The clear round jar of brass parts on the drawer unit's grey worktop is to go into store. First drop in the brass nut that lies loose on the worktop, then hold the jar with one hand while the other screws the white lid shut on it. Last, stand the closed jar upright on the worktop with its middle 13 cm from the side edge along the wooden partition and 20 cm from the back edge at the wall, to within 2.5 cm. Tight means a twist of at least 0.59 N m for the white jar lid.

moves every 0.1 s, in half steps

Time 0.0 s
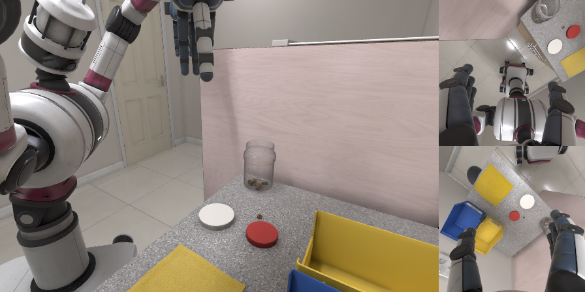C521 R492504353500600500482500598126t500425645i523574647m500574647r477574647e440484307 L474494447500600500518500402126t500576645i523426647m500426647r477426647e414471486

hold
L502502500
L506508496498504498500
L512516488494512498500
L520526483488518496500e506506512
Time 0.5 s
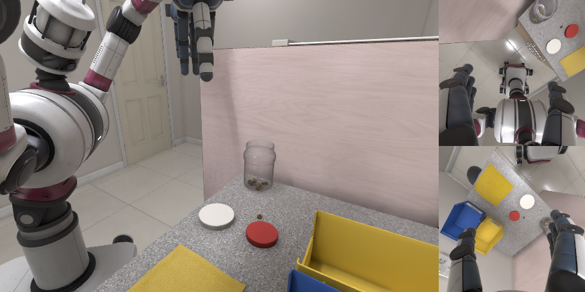C521 R492504353500600500482500598126t500425645i523574647m500574647r477574647e440484307 L475496446501600498514498401126t500576645i523426647m500426647r477426647e415472487

L531536475482524492500e506508518
L535546469480530487500e507512524
L539554461476534485500e511516528
L541560453470540483500e511518532
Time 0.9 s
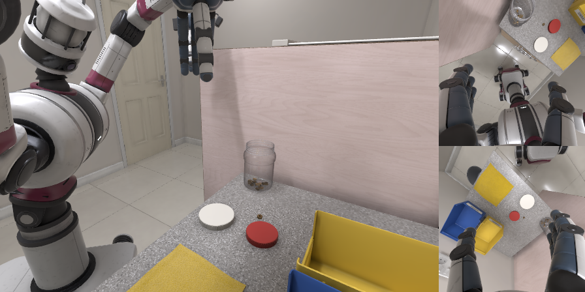C521 R492504353500600500482500598126t500425645i523574647m500574647r477574647e440484307 L483506439507598483492484402126t500576645i523426647m500426647r477426647e417474491

L539564447467542479500e511520536
L538566443465542473500e513524540
L536564439463542469500e513528544
L530562439461538465500e513530546
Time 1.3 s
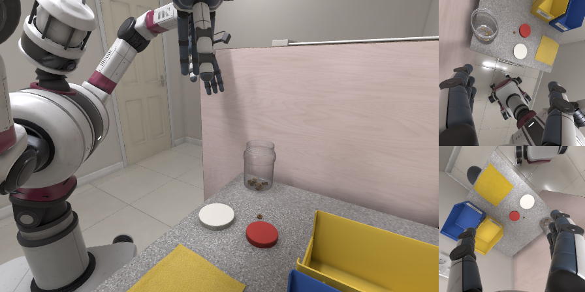C521 R492504353500600500482500598126t500425645i523574647m500574647r477574647e440484307 L491519426514589457458466416126t500576645i523426647m500426647r477426647e420479498

L524556443459534461500e509532548
L519552449461530459500e509536548
L517546454463522457500e509538548
L513540462465514455500e507538546
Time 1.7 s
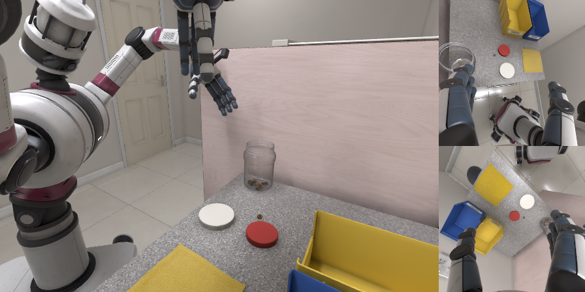C521 R493504353500600500482500598126t500425645i523574647m500574647r477574647e440484307 L496530414525568431431462438126t500576645i523426647m500426647r477426647e422486507

L507534474467508453500e505538544
L504532486473502455500e503538544
L504530498477494457500e501536540
L502526506483490460500
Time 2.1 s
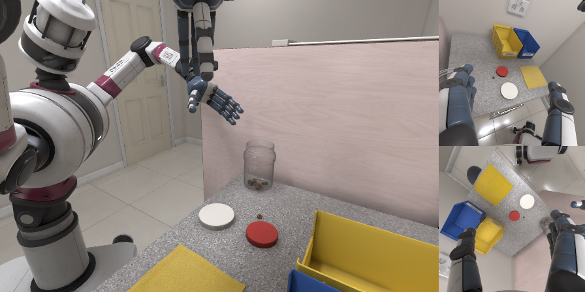C521 R492504353500600500482500598126t500425645i523574647m500574647r477574647e440484307 L498536410541542419419476446126t500576645i523426647m500426647r477426647e423494516

L500526512489486466500
L498524518493486470500e501532526
L495520522495484474500e499530526
L495520524499484478500e499526522
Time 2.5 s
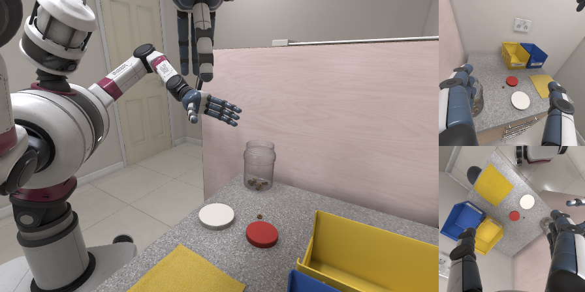C521 R492504353500600500482500598126t500425645i523574647m500574647r477574647e440485307 L498541414558526423422491438126t500576645i523426647m500426647r477426647e423500522

L495516520500486482500e500520516
L494514516500490488500e500516514
L498510514500492494500e498514508
L500504508500496496500
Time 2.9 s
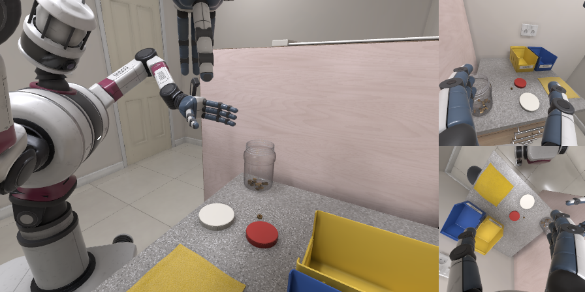C521 R493504353500600500482500598126t500425645i523574647m500574647r477574647e440484307 L497544418566520428427499432126t500576645i523426647m500426647r477426647e422504525

L500502502500498498500
hold
hold
hold
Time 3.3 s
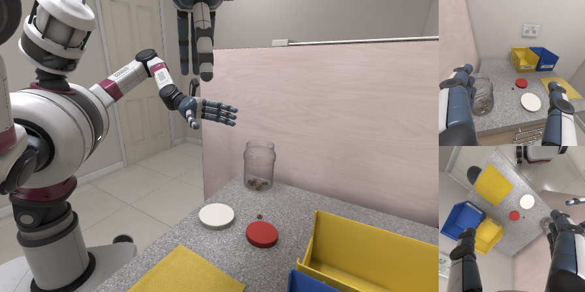C521 R492504353500600500482500598126t500425645i523574647m500574647r477574647e440484307 L497544418567519429427500431126t500576645i523426647m500426647r477426647e423504525

Le502508504
Le506532516
L500500500e509552524
Le509558526
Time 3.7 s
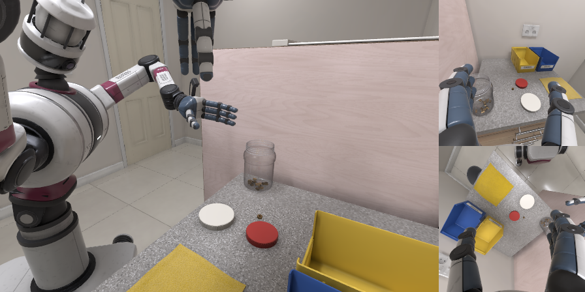C521 R492504353500600500482500598126t500425645i523574647m500574647r477574647e440484307 L497544418567520429427500431126t500576645i523426647m500426647r477426647e424510528

Le511562522
Le509560520
Le510562516
Le510566514
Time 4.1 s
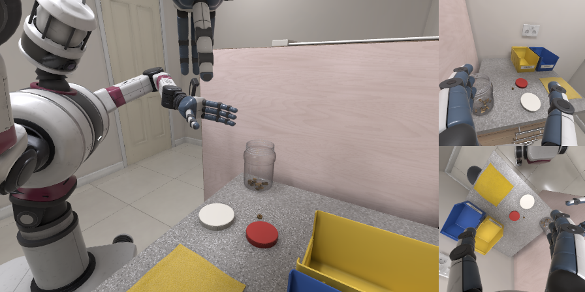C521 R492504353500600500482500598126t500425645i523574647m500574647r477574647e440484307 L497544418567520429427500431126t500576645i523426647m500426647r477426647e426522532

Le512572510
Le512578506
L500500500e512580502
Le508556500
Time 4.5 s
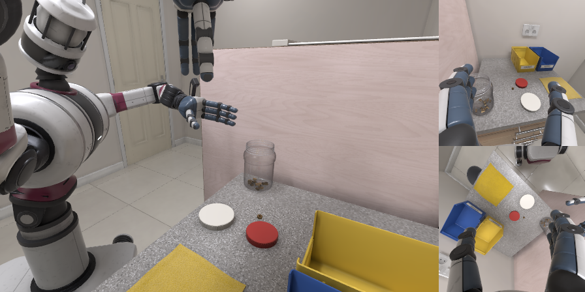C521 R492504353500600500482500598126t500425645i523574647m500574647r477574647e440484307 L497544418567520429427500431126t500576645i523426647m500426647r477426647e428538534

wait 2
L500500500
hold
Ri500501500r500501500
Ri500507497r500507497
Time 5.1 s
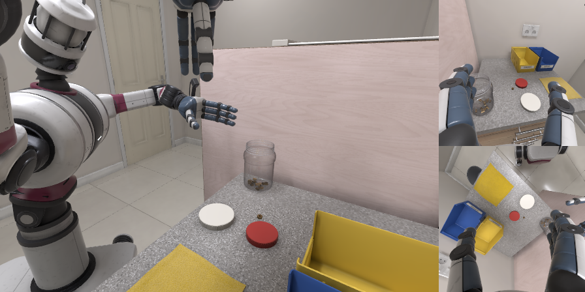C521 R492504353500600500482500598126t500425645i523574647m500574647r477574647e440484307 L497544418567519429427500431126t500576645i523426647m500426647r477426647e429541534

Ri500516492r500516492
Ri500518490r500518490
Ri500521487r500521487
Ri500515489r500515489
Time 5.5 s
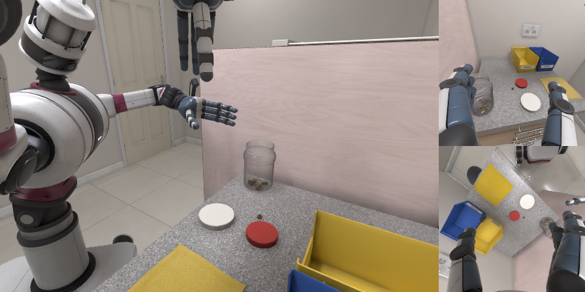C521 R492504353500600500482500598126t500425645i523592637m500574647r477592637e440484307 L497544418567519429427500431126t500576645i523426647m500426647r477426647e429541534

Ri500511492r500511492
hold
hold
R508516506500514500500t500506500m500494500 L504510500500492498500t500497500i500502500m500502500r500502500
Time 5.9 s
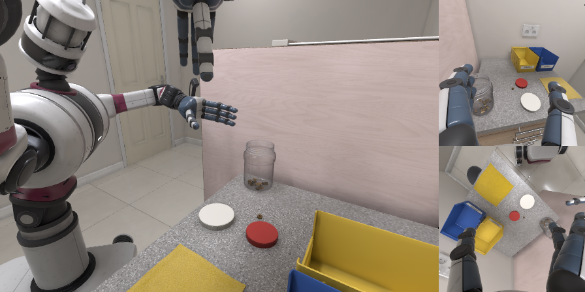C521 R492504353500600500482500598126t500424645i523602630m500574647r477602630e440484307 L497544418567519429427500431126t500576645i523426647m500426647r477426647e429541534

R518536512500530500500t500512500m500488500 L508522500500484498500t500493502i500504501m500504501r500504501
R527558519500548500500 L514534498500474498500t500497500i500503500m500503500r500503500
R535572525500564500500t500510499m500490499 L518542498498464496500t500494502i500503501m500503501r500503501
R541582529500574500500t500508499m500489499 L520548499498458494500t500486504i500507502m500507502r500507502e541576449
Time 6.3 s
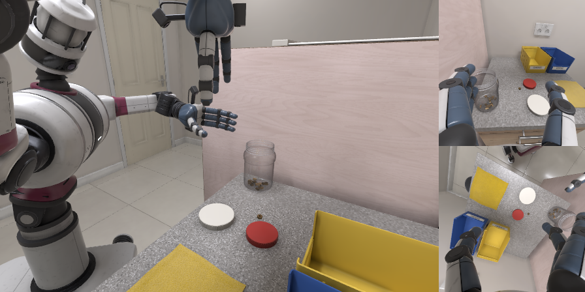C521 R498515357500600500516500599107t500436645i523603629m500561647r477603629e442485308 L500551418579518442441501420123t500571646i523430647m500430647r477430647e434550529

R545588531500578500500t500507500m500489500 L522552501498454492500t500499500i500501500m500501500r500501500
R545592531500580498500t500506500m500488500e527510519 L522554499496454492500t500494502i500503501m500503501r500503501
R545592531502582498500t500506500m500487497e536524513 L522554497496454494500t500505498i500498499m500498499r500498499
R545594531502582498500t500507500m500488494e542528517 L522556497498452494500t500506498i500498499m500498499r500498499
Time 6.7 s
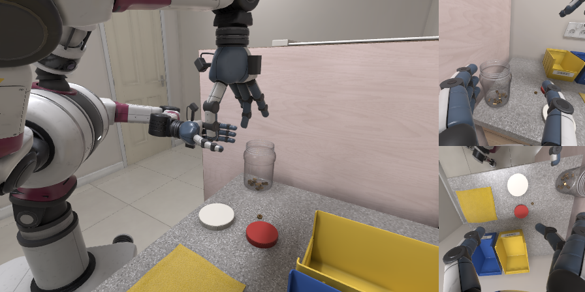C521 R507535364499600499568501573086t500443645i523603629m500547646r477603629e448488313 L505561419594513470469501405115t500565648i523433648m500433648r477433648e442565515

R547594533500582498500t500508500m500487488e539522527 L524556499498452494500t500506497
R545592533500582498500t500509500m500488487 L522552499498456494500i500498499m500498499r500498499
R545590533502580498500t500509498m500489490 L520546499498460494500
R545594531502580498500t500510494m500490495 L516538496500468494500
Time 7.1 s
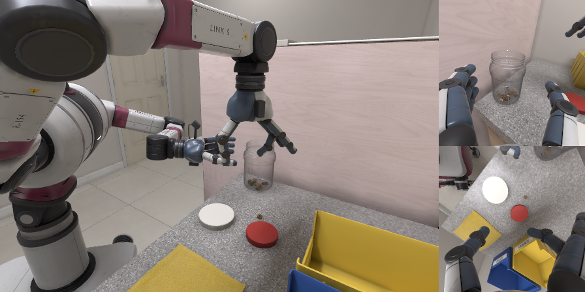C521 R517554371499600500598501521061t500451645i523603629m500531633r477603629e456491320 L510572420600508501501500400123t500571645i523430647m500430647r477430647e448575498

R545594531500576498500t500510491m500491498 L512530498500476496500
R539590527500568498500t500510488m500494499e535528539 L504516500500486498500
R531588523502558498500t500512488m500494500
R524586517502544498500t500510492m500496500 L500500498
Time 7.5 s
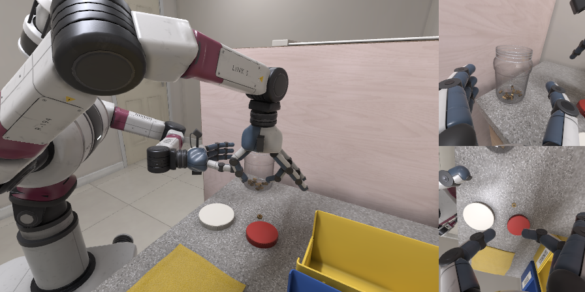C521 R525574377499600500596501471040t500465634i523603629m500523631r477603629e464497330 L511576420599506512512500401123t500571645i523430647m500430647r477430647e449578492

R518578514500532498500t500508495
R514558510500520498500t500506499
R508540504500514498500t500505500
R504522502m500498499
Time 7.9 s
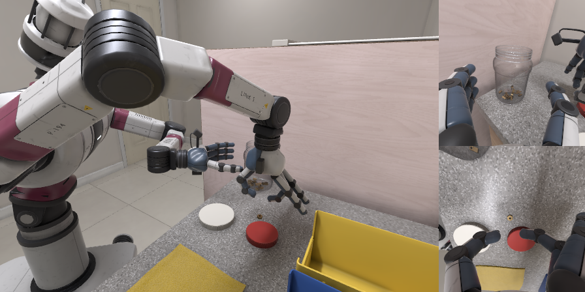C521 R528587379499600500589500454029t500473629i523603629m500520631r477603629e468502334 L511576419599507512512500401123t500571645i523430647m500430647r477430647e449578492

Rt500505499i500497502m500494498r500497502
Rt500501500i500500499m500499500r500500499
Rt500503499i500498502m500496498r500498502
R500502500t500502500i500502498m500504501r500502498
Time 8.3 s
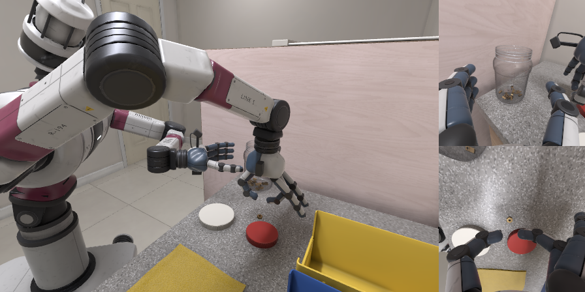C521 R528588379500600500589500454022t500476629i523601630m500517630r477601630e468502335 L511576419599507512512500401123t500571645i523430647m500430647r477430647e449578492

R498514500m500503501
R496528500i500501499r500501499
R496540500
R496544500
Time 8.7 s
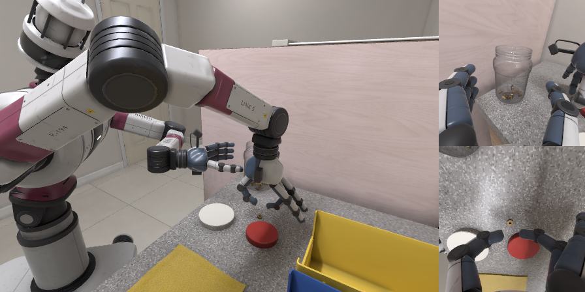C521 R528594379500600500589500454024t500478629i523603629m500519631r477603629e470504335 L511576419599507512512500401123t500571645i523430647m500430647r477430647e449578492

R498540500
R498530500
R498520500
R500512500
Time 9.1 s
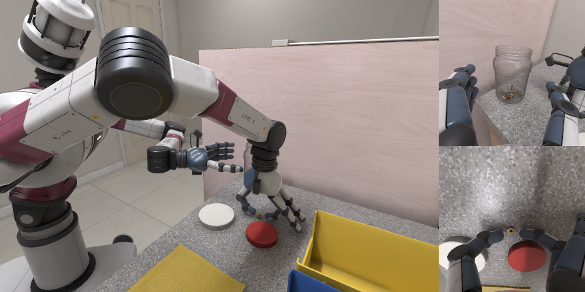C521 R527601379500600500589500454024t500478629i523603629m500519631r477603629e471506336 L511576419599507512512500401123t500571645i523430647m500430647r477430647e449578492

R502506500
R500504500
R500502500
R500502500
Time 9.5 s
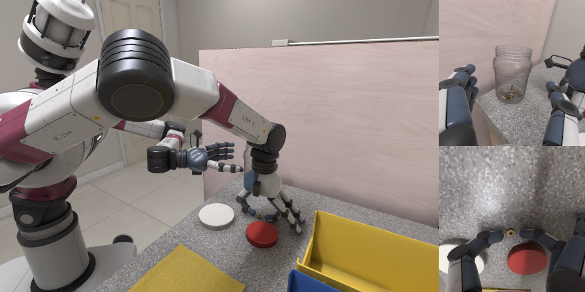C521 R527602379500600500589500454024t500478629i523603629m500519631r477603629e471507336 L511576419599507512512500401123t500571645i523430647m500430647r477430647e449578492

R500502500
R500502500t500505500m500496500
Rt500506500m500495500
Rm500495500
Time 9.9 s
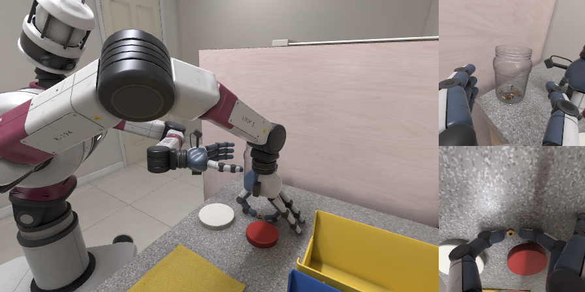C521 R527602379500600500589500454018t500481629i523603629m500517631r477603629e471507336 L511576419599507512512500401123t500571645i523430647m500430647r477430647e449578492

Rt500504500m500495500
Rt500503500m500495500
Rm500495500
R500502500t500503500m500495500
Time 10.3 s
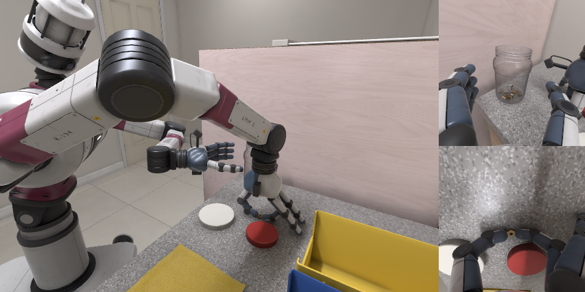C521 R527602379500600500589500454010t500484629i523603629m500512631r477603629e471507336 L511576419599507512512500401123t500571645i523430647m500430647r477430647e449578492

Rt500500499i500499501m500498499r500499501
Rt500502498i500495504m500496497r500495504
Ri500494505r500494505
Rt500503499i500494505m500495498r500494505
Ri500494505r500494505
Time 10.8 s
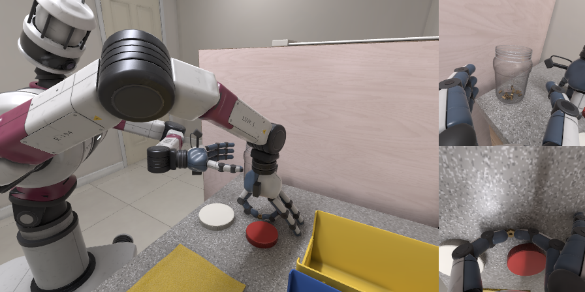C521 R527602379500600500589500454008t500484628i523600632m500511630r477599632e471507336 L511576419599507512512500401123t500571645i523430647m500430647r477430647e449578492

Rt500503499i500494505r500494505
R500502500502500500500i500494505m500495498r500494505
hold
Ri500494505r500494505
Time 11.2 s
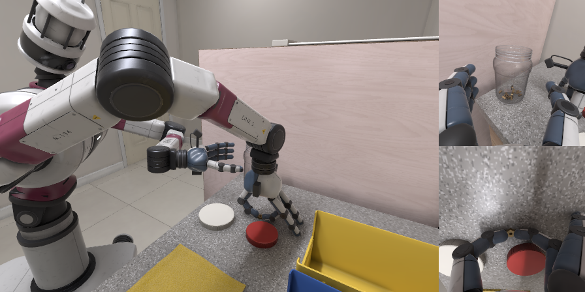C521 R528602379501600500589499454008t500485629i523597634m500511630r477598633e471507336 L511576419599507512512500401123t500571645i523430647m500430647r477430647e449578492

R498504502
L502500502t500498500i500502500m500502500r500502500
R498498500 L510506502t500495501
R498494500 L520514503t500498500i500502500m500502500r500502500
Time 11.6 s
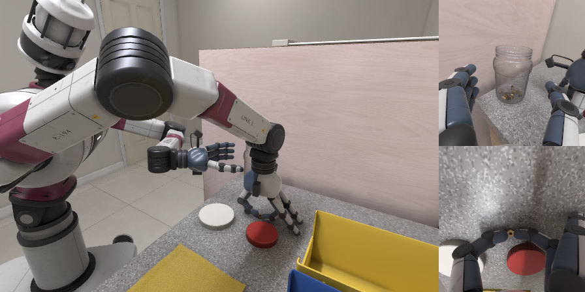C521 R528601379502600500589499454008t500485628i523596635m500510630r477596635e471506336 L512576420599507512512500401120t500570645i523432647m500432647r477432647e449578492

R498490502 L530522505500500502500t500496501
R500482502 L538528505t500501500e496512504
R500474500500498502500 L544530507
R500466500500492502500 L548528505
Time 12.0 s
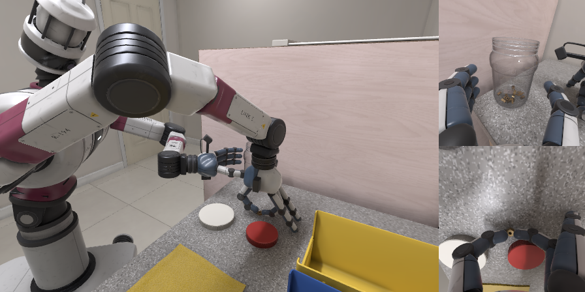C521 R527598379500600500589500454008t500485629i523592638m500510630r477592638e470505335 L520582421599507512512500401118t500568645i523432647m500432647r477432647e448580492

R500448500500486500500 L548520505
R500434502500478500500 L546514505
R500420506500466500500 L542510505498502500500
R500412512500452502500e488484494 L536506505t500496500i500504500m500504500r500504500
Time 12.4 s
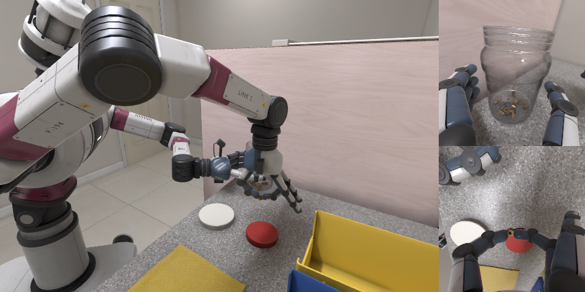C521 R527584380501600501595500470008t500485629i523592638m500510630r477592638e467500334 L530586422599507512512500401119t500569645i523432647m500432647r477432647e449579491

R500408516500440502500e490486496 L528502503t500489500i500511500m500511500r500511500
R500410518500430500500e494488502 L520502503i500511500m500511500r500511500
R499416520500424500500e496490508 Lt500491500i500511500m500511500r500511500
R499428522498424500500e500496512 L502500500t500494500i500511500m500511500r500511500
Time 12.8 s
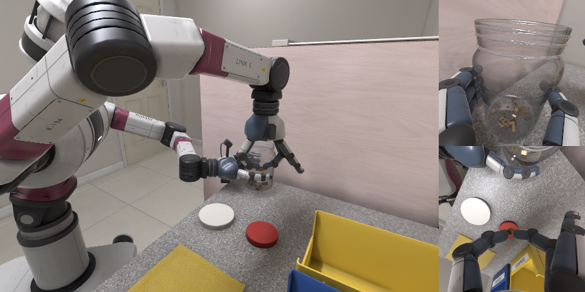C521 R527565383500600501598499519007t500485629i523592638m500510630r477592638e465497334 L534586423599507512512500401098t500559646i523444647m500444647r477444647e450578491

R499450524498424502500e504502516 Lt500495500i500511500m500511500r500511500
R499466526500422502500 Lt500495499i500510500m500510500r500510500
R499480528500422500500 Lt500499500i500500499m500501500r500501500
R499488528500422500500 Lt500486501i500504500m500504500r500505500
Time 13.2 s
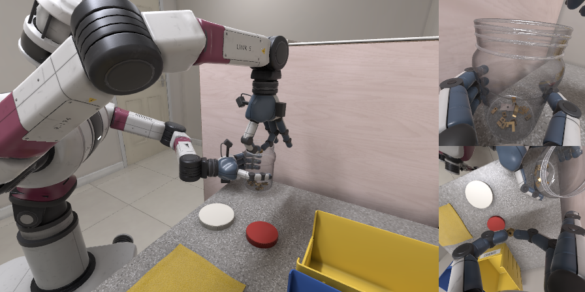C521 R527556389500600500572500570007t500485629i523592638m500510630r477592638e466497337 L534586423599507512512500401090t500559645i523452647m500451647r477450647e449578491

R497490528500424500500 Lt500474501i500509500m500509500r500510500
R497490528500424500500 Lt500470500i500512500m500512500r500513500
R497490526500428500500e510514512 Lt500470498i500518499m500519499r500520499
R499492524500436500500 Lt500469497i500519499m500520499
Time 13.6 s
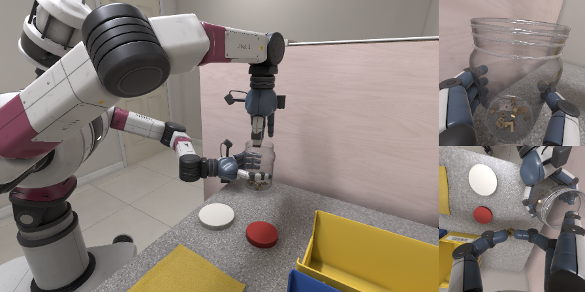C521 R526554395500600500524500597007t500485629i523592638m500510630r477592638e468500341 L534586423599507512512500401087t500555645i523451646m500450647r477449647e450578491

R500494518500450500500
R500494514500464500500
R500498508500482500500
R500502502500494500500
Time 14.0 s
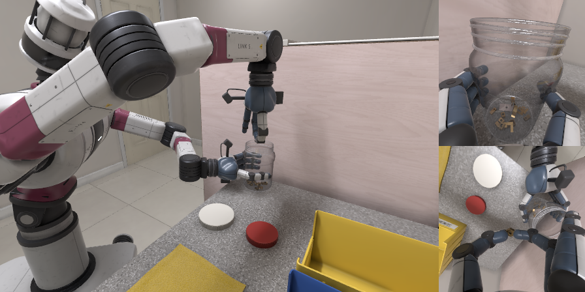C521 R526553398499600500496500600007t500485629i523592638m500510630r477592638e469501343 L534586423599507512512500401086t500554645i523451646m500450647r477450647e450578491

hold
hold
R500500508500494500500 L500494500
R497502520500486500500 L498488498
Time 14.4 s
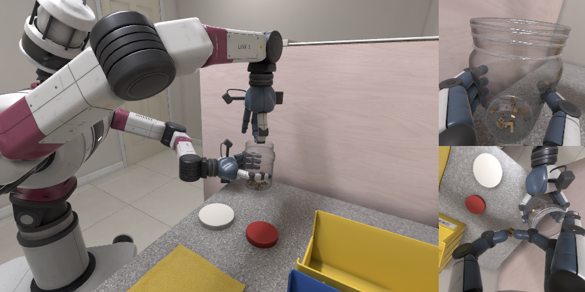C521 R526553398500600500494500600007t500485629i523592638m500510630r477592638e469501343 L534586423599507512512500401086t500554645i523451646m500450647r477450647e450578491

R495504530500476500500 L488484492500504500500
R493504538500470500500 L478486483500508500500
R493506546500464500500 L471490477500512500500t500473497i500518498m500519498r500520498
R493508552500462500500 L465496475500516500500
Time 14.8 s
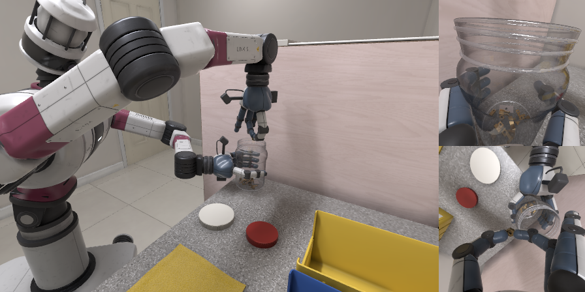C521 R525554406499600500473500596007t500485629i523592638m500510630r477592638e470502349 L530583419600507506506500400077t500548645i523455646m500454647r477453647e450577492

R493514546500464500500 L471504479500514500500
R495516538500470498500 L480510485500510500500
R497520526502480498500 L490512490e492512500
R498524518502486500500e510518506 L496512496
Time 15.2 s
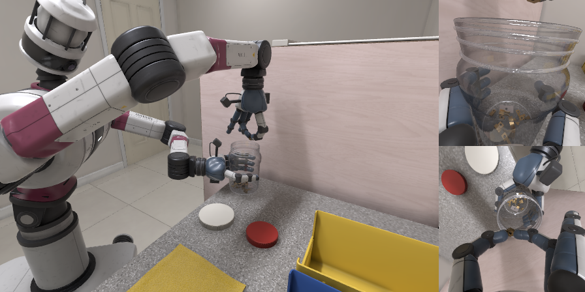C521 R524557414500600500453500588007t500485629i523592638m500510630r477592638e471504355 L526584416600507499499500400077t500549644i523455646m500454646r477454647e449578494

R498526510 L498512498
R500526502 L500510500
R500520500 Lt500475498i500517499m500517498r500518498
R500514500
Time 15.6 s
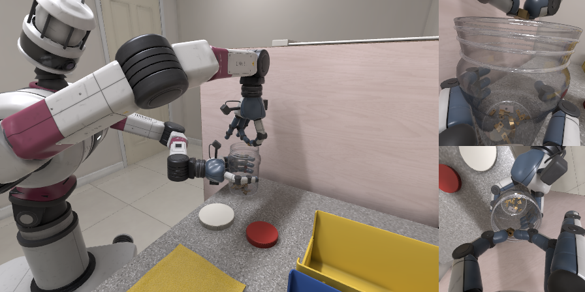C521 R523562416500600500450500586007t500485629i523592638m500510630r477592638e472507355 L525585415600507499499500400077t500549644i523455646m500454646r477454646e448579493

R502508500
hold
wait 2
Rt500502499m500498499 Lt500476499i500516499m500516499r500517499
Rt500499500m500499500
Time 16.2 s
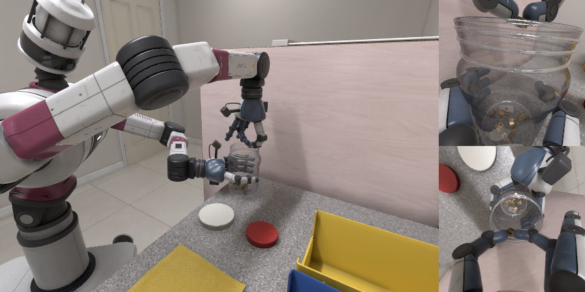C521 R523563416500600500450500587008t500485629i523592638m500510630r477592638e472507354 L525585415600507499499500400077t500550644i523455646m500454646r477454646e448579493

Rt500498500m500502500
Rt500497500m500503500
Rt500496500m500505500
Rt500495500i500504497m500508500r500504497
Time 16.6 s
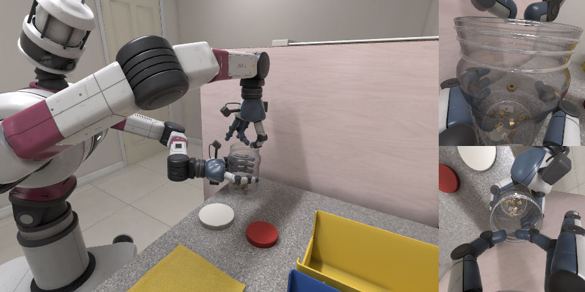C521 R523563416500600500450500587012t500482629i523592638m500513630r477592638e472507354 L525585415600507499499500400078t500550644i523455646m500454646r477454646e448579493

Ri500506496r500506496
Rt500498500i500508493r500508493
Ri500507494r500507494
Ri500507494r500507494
